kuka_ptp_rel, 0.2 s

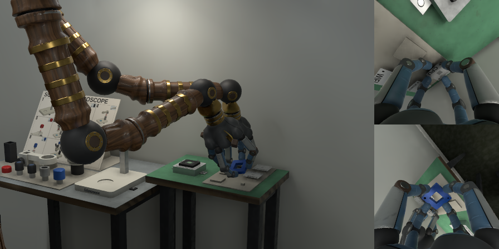R joints 49 13 -68 102 6 -77 -106, 708 -137 882, 49 8 -87, -55 80 -24, 51, tips 0 -35 177, 35 0 178, 0 35 177, -36 0 177. L joints -34 37 27 55 -30 -77 -38, 814 51 830, 25 20 -95, -62 79 0, 45, tips 0 31 179, 30 0 178, 0 -34 179, -33 0 179. Torso joints 508. Base. Camera -46 -1471 1367, 39 89 -23, 92 -40 1

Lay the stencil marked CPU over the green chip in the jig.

R: GRIP(36.0)
L: GRIP(37.5)
L: SET_thumb({thumb_x 0.0, thumb_y -2.3, thumb_z 0.1})
L: SET_index({index_x 1.0, index_y 0.0, index_z 0.1})
L: SET_middle({middle_x 0.0, middle_y 4.5, middle_z 0.2})
L: SET_ring({ring_x 3.5, ring_y 0.0, ring_z 0.2})
